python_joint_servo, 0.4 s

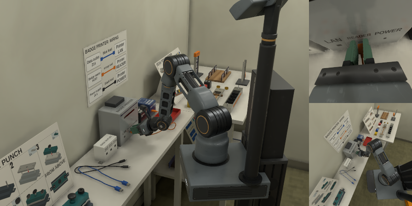R joints 62 52 117 142 56 8, 379 -403 59, 80 -42 -43, -47 -88 -1, 15. Torso joints 537. Base. Camera 390 1293 978, -6 -91 -41, -100 7 0
arm.servo_j([1.088, 0.912, 2.048, 2.476, 0.977, 0.131])
arm.gripper.move(0.015)
torso.move(0.537)
base.move(0.000, 0.000, 0.000)

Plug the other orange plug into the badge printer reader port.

arm.servo_j([1.074, 0.924, 2.016, 2.482, 0.963, 0.143])
arm.gripper.move(0.000)
